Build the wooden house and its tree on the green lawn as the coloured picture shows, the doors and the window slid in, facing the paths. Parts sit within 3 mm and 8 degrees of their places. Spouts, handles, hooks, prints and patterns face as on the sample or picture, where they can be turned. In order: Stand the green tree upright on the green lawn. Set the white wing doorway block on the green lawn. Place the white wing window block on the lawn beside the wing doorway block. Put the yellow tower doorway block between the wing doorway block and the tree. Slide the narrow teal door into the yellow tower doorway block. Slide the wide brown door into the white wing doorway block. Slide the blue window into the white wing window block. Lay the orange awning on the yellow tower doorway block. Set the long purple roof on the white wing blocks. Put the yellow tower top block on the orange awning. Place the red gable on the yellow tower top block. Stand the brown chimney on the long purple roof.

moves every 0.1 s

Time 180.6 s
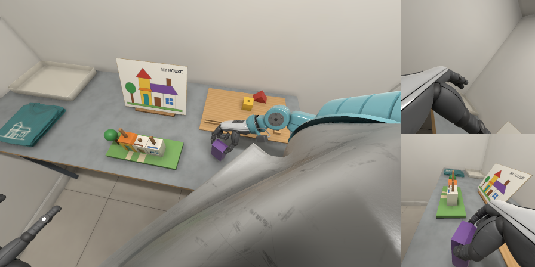C558 R517629317460582460425497567028t516517624i515575625m506544563e611572281 L404591261515501599596525485096t515512623i521394624m504394625e448592146 E462558

R504499503480514521500e491518472
R504502502481514521500
R503504501483513521500
R501504501488509516500
R500503501493506510500
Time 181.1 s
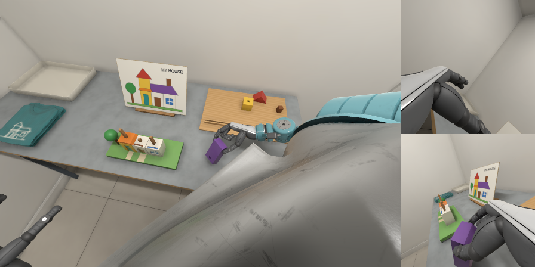C558 R518629319426547452444497583028t515517624i515575625m506544563e604584266 L403591261515501599596525485096t515512623i521394624m504394625e448592146 E462558

R500502500496503505500
hold
hold
hold
R501504500t503522495i502479495m500501500
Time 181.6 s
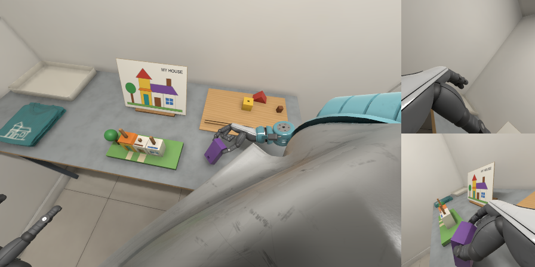C558 R518629319423542453447497585028t515517624i515575625m506544563e602586264 L403591261515501599596525485096t515512623i521394624m504394625e448592146 E462558

R501508500t503518497i501483497
R500508500t503515498i501486498
R501506501500500499500t502512498i501488498
R509508505502500496500t500511499i501489499
R516509510504500493500t498510499i501490499
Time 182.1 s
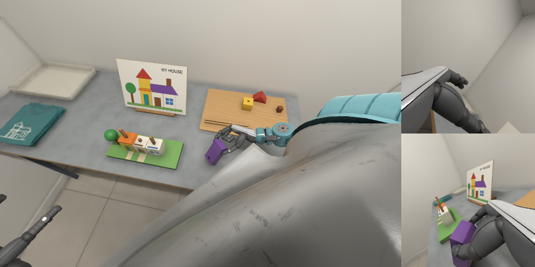C558 R518632319423543453447497584029t518516624i515576625m506545563e601587265 L403591261515501599596525485096t515512623i521394624m504394625e448592146 E462558

R518511512505500492500t497509499i501491499
R518513512505500492500t498509499i501492499
R517514510505500492500
R515515509505500492500t500508499i501493499
R514517509504500492500
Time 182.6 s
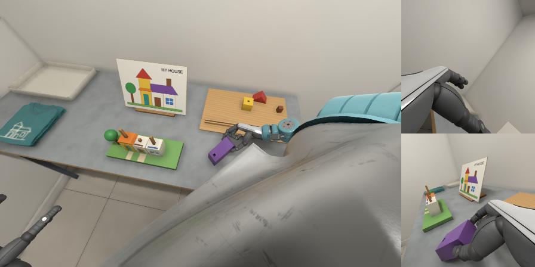C558 R529640325431559458446497584030t516516625i515576626m506545563e603585267 L403591261515501599596525485096t515512623i521394624m504394625e448592146 E462558

R513518508505500492500m500500501
R511520507505500492500e501500506
R509521506505500492500
R507522505505500492500m500499501
R505521503504500493500
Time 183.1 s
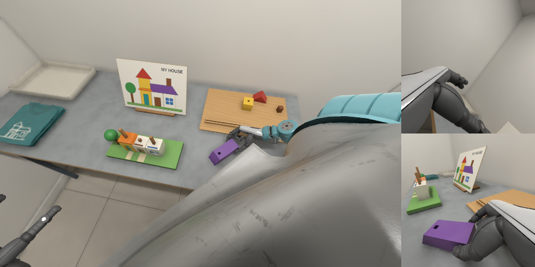C558 R535651329440571463446498584030t516516624i515576626m506545564e602586270 L404591261515501599596525485096t515512623i521394624m504394625e448592146 E462558

R503514501503500495500
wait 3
Rt499504500i500496500
Rt499500500i500500501
Rt500499500i500501500
Rt500498500i500501500
